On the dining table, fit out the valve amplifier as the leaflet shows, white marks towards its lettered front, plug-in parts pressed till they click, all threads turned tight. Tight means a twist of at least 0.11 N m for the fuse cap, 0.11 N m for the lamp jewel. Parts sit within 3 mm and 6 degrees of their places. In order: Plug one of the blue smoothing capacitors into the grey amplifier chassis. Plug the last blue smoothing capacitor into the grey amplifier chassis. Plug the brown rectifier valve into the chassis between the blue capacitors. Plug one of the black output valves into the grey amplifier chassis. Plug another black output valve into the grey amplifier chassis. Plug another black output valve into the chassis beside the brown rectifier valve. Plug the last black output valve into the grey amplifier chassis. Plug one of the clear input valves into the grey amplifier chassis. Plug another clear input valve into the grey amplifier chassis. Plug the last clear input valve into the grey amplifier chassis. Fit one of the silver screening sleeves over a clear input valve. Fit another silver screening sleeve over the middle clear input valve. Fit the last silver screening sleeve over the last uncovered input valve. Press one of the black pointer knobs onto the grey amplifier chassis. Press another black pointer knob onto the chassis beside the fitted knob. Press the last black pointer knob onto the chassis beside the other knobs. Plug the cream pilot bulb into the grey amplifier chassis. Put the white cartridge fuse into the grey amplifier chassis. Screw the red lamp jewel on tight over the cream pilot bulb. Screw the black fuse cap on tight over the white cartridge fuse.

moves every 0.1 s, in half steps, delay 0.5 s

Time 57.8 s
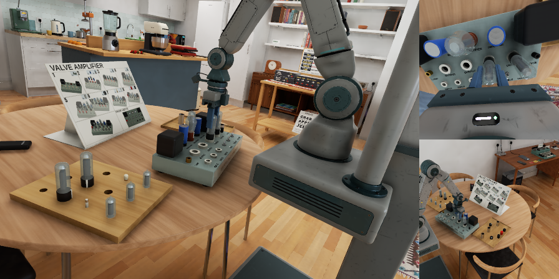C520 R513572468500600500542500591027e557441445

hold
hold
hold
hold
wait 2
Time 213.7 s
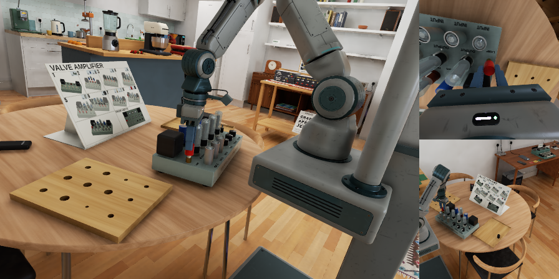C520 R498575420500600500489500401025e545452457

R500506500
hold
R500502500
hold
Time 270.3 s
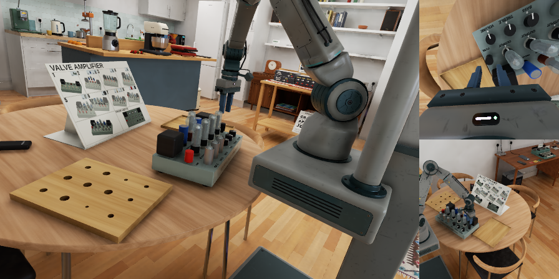C520 R526562499500600500440500420034e535453430

R525460597499458498500
R520490584500470500500
R516510563501482502500
R510520535
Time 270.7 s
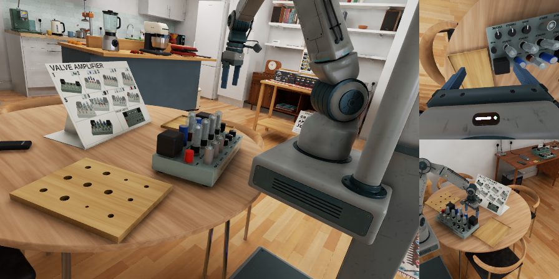C520 R527538505500600501463501407110e548444426

R504520515
R500512503
hold
hold
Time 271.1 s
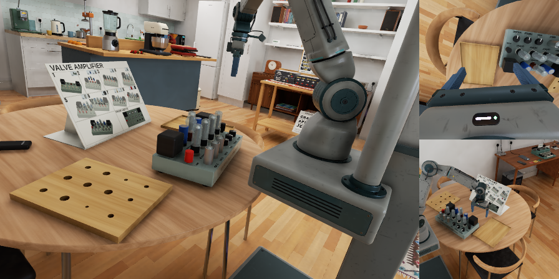C520 R532531523500600499489499401110e548445440

hold
hold
hold
hold
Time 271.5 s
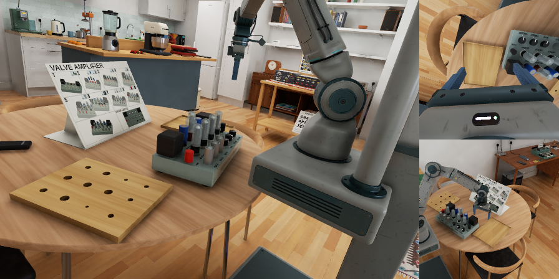C520 R533534526500600500490500400110e546447444

hold
hold
hold
hold
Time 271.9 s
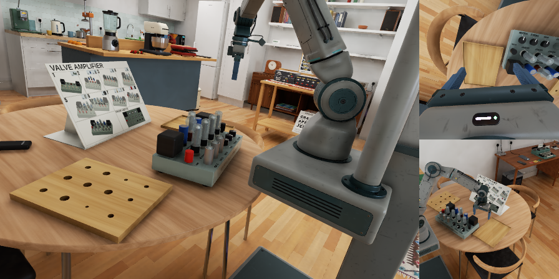C520 R533534526499600500490500400110e546447444

hold
hold
hold
hold
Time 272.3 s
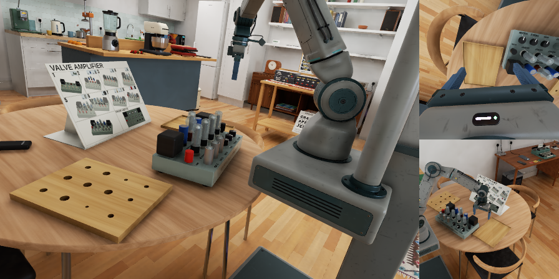C520 R533534526500600500490500400110e546447444

done
